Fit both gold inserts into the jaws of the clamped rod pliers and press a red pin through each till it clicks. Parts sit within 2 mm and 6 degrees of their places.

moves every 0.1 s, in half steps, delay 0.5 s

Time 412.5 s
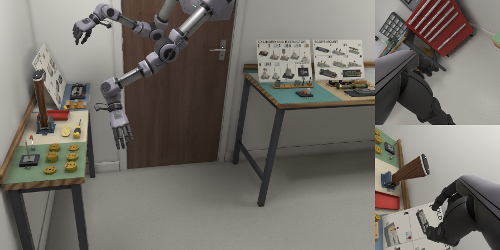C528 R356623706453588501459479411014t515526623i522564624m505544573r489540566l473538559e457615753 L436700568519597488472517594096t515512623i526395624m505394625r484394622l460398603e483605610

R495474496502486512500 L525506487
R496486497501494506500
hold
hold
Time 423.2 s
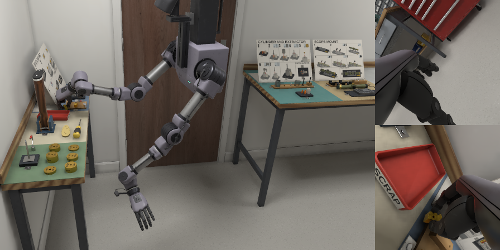C528 R335712682489590541405502469002t514534624i521558625m505544566r488541558l473538553e436691694 L460803552531594485467526591096t515512623i526395624m505394625r484394622l460398603e492705602

R536500555479440486500
R534500555480440484500
R533500553482442483500
R533500553483442482500
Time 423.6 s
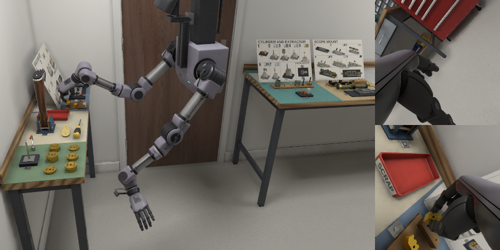C528 R338705687483594530414501449002t514534624i521558625m505544564r488541557l473539552e435694701 L460803552531594485467526591096t515512623i526395624m505394625r484394622l460398603e492705602

R533502553484442479500
R527504547487448480500
R522506538491456482500
R516518526493470488500
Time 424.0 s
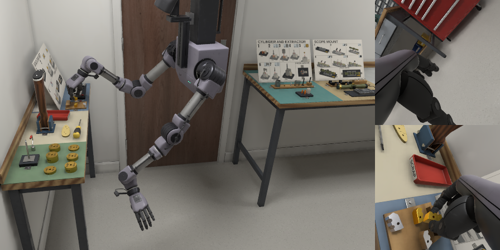C528 R346705697483598510442498419003t514534624i521558625m505545563r488542556l472540551e433699725 L460803552531594485467526591096t515512623i526395624m505394625r484394622l460398603e492705602

R508530516496484493500
R506534506499492494500
R501528502
R500520500500500500500
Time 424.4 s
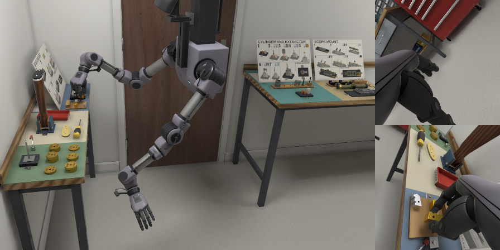C528 R352705707495600497477496403003t514534624i521558625m505545563r488542556l472540551e430693746 L460803552531594485467526591096t515512623i526395624m505394625r484394622l460398603e492705602

R500520500
R501514502
R500506500
hold
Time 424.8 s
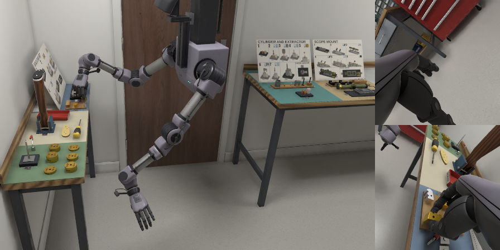C528 R355711709501600495488495401003t514534624i521558625m505545563r488542556l472540551e429691749 L460803552531594485467526591096t515512623i526395624m505394625r484394622l460398603e492705602

hold
Rt503509498i499492498
Rt501503499i500497499
Rt500499500i500500499
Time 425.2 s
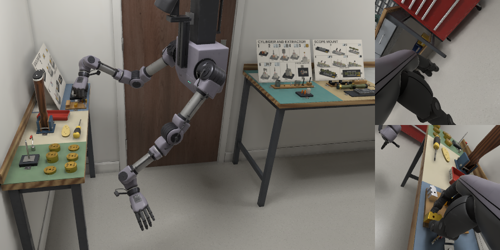C528 R355714709500600494487495401002t514534624i521558625m505545563r488542556l472540551e430692749 L460803552531594485467526591096t515512623i526395624m505394625r484394622l460398603e492705602

Ri500500499
Rt500499500i500501500
Rt500499500
Rt500497500i500503500
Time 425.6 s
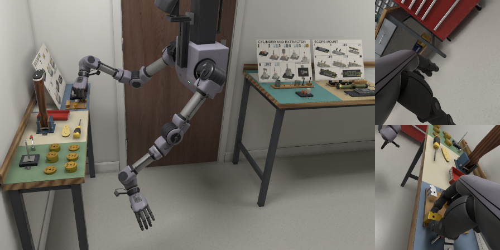C528 R354714709500600495487495401003t514534624i521559625m505545563r488542556l472540551e430692749 L460803552531594485467526591096t515512623i526395624m505394625r484394622l460398603e492705602

hold
Rm500500502r500499502l500499501
Rt501499500m500499506r500499505l500499504
Ri500501500m500500506r500498506l500499504
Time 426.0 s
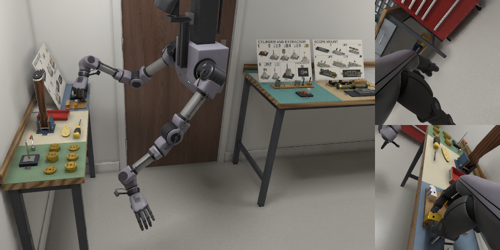C528 R354714709500600495487495401005t514532624i522560625m505545563r488542556l472540551e430692749 L460803552531594485467526591096t515512623i526395624m505394625r484394622l460398603e492705602

Rm500500506r500498506l500499505
R500496500m500500505r500499505l500499505
R500478500m500499504
R500460500499504503500m500499503r500500502
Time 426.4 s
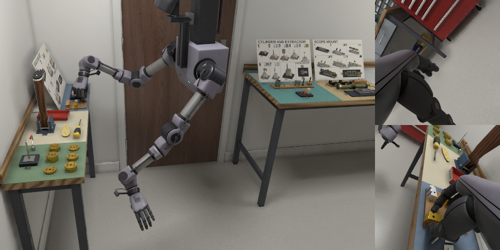C528 R354714709500600495487495401009t514530624i522563625m505545564r488542557l473539552e430692749 L460803552531594485467526591096t515512623i526395624m505394625r484394622l460398603e492705602

R501462502501520511500
R504474503503538519500m500500501r500500501
R508486502505550522500
R509492500507554526500
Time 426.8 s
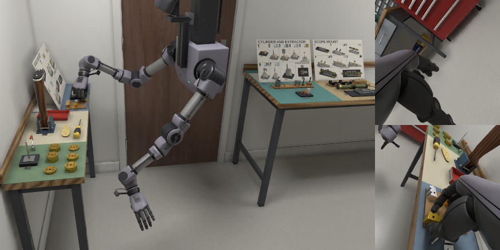C528 R355714709500600494487495401010t515529624i522563625m505544572r489540564l473538558e430692749 L460803552531594485467526591096t515512623i526395624m505394625r484394622l460398603e492705602

R505494497510556527500
R503494496512558527500
R503494496516558526500
R503494496519560524500
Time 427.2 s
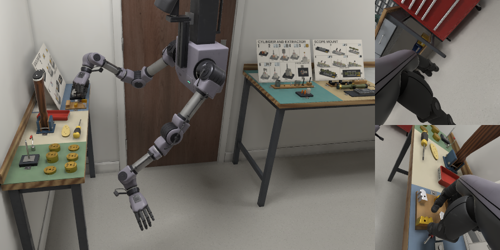C528 R354707710490599497470494405009t515529624i522563625m505543574r489540566l473538559e432694753 L459803552531594485467526591096t515512623i526395624m505394625r484394622l460398603e492705602

R503494496522558520500
R500496496525560516500
R498496496528560514500
R500496496529558512500
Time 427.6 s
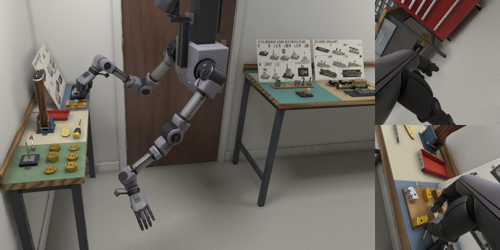C528 R355705710473596512435491424009t515529624i522563625m505543574r489540566l473538559e443704749 L460803552531594485467526591096t515512623i526395624m505394625r484394622l460398603e492705602

R499494494525550509500
R498496496523542506500
R496498497518532504500
R498500496513522502500
